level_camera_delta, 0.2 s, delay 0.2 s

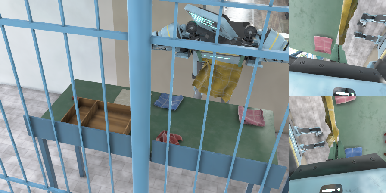R 349 902 1684, 31 91 -26, -27 -18 -95, 4. L 577 904 1621, -16 98 -14, 26 18 95, 2. Base. Camera 1170, 0 58 82, 100 0 0

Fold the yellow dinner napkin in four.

R502574498500500500502 L503573499500500500498 B500500500
